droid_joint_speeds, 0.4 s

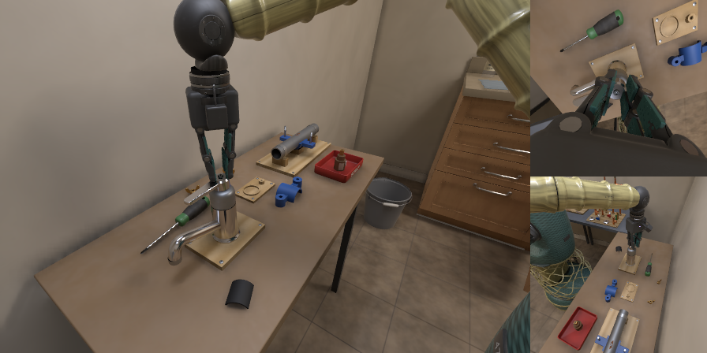R joints 137 23 56 103 -50 -73 97, 675 -8 960, 1 -1 -100, -60 -80 0, 19. Torso joints 416. Camera 351 297 1199, 49 -70 -52, -82 -58 0

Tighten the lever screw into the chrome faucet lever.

[-0.28, 0.10, 0.38, -0.04, -0.24, -0.25, -1.91, 0.83, -0.007]
